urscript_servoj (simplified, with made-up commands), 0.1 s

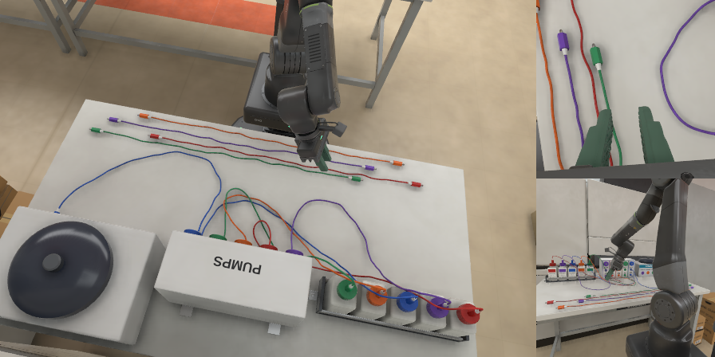R joints -18 15 101 33 54 -81, 429 163 105, 8 48 -87, 99 -15 0, 24. Torso joints 347. Base. Camera 967 61 972, -46 -4 -89, -20 98 6
servoj([-0.3091, 0.2695, 1.7591, 0.5701, 0.9484, -1.4119])
rq_move(199)
set_torso([0.347])
set_base([0.000, 0.000, 0.0000])

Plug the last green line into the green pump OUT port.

servoj([-0.4310, 0.3203, 1.7694, 0.6059, 0.8888, -1.4492])
set_base([0.000, 0.000, 0.0002])
